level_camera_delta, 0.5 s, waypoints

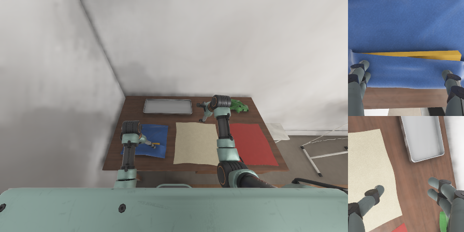R 198 635 466, -15 91 37, 22 -34 92, 79, tips 0 -49 146, 12 47 147, -12 47 147. L -189 719 268, 1 100 0, 100 -1 -8, 126, tips 0 75 145, 12 -74 147, -12 -74 147. Base. Head 0 55. Camera 1561, 1 82 57, 100 -2 0

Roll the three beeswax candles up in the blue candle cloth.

R500500500500500500501t500500500i500501500m500500500 L500504501t500500500i500500500m500500500 B500500500 E500500
